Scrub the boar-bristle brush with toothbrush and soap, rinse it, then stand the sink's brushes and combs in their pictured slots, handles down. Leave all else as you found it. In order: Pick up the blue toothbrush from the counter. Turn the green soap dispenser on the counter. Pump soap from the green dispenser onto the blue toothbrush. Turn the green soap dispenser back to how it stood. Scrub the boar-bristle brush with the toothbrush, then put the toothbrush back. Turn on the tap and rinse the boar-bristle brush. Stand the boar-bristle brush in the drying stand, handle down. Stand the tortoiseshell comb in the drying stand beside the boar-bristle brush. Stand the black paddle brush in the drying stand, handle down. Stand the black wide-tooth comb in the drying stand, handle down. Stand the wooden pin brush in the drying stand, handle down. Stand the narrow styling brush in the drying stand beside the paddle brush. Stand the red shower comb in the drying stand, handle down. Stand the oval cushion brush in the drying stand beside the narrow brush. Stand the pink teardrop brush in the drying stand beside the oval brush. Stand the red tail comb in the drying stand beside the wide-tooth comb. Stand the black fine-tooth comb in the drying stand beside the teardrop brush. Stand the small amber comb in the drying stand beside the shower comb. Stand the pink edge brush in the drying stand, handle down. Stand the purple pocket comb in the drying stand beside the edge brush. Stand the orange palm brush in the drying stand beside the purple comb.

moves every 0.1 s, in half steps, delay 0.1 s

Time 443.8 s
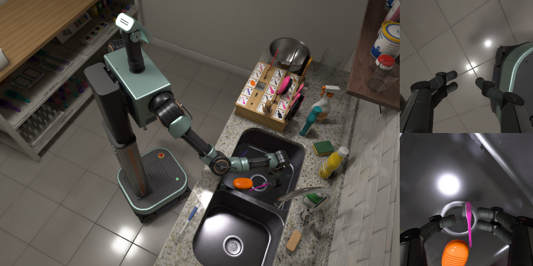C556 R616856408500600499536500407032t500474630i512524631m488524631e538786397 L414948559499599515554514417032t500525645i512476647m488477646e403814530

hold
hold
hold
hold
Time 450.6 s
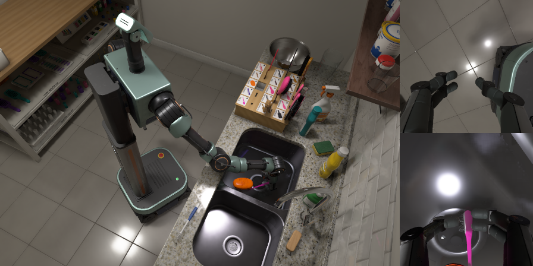C556 R615868408500600500536500407017t500480629i512516631m488515631e539788403 L414948559499599515554513417032t500525645i512476647m488477646e403814530

R498466498t500505498i500496499m500495498
R498460500
R498466500t500507497i500495498m500494497
R498472500
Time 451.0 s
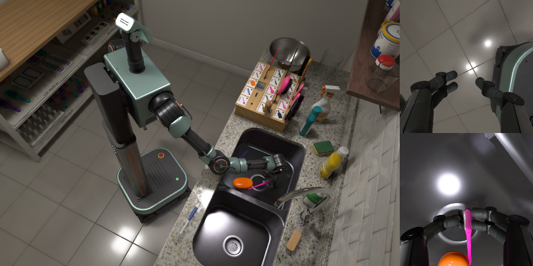C556 R615862408501600500536500407017t500480630i512515631m488515631e538788399 L414948559499599515554513417032t500525645i512476647m488477646e403814530

R498484500t500508496i500494497m500493497
hold
Rt500509495i500493497m500492496
hold
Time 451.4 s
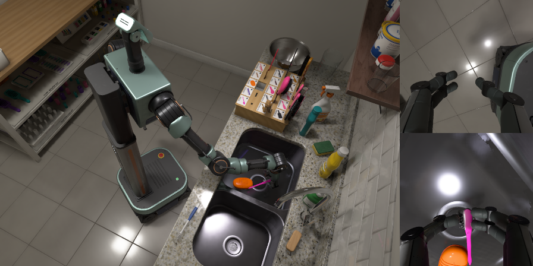C556 R615859408500600500536500407017t500480630i512515631m488515631e537787398 L414948559499599515554513417032t500525645i512476647m488477646e403814530

hold
hold
hold
hold
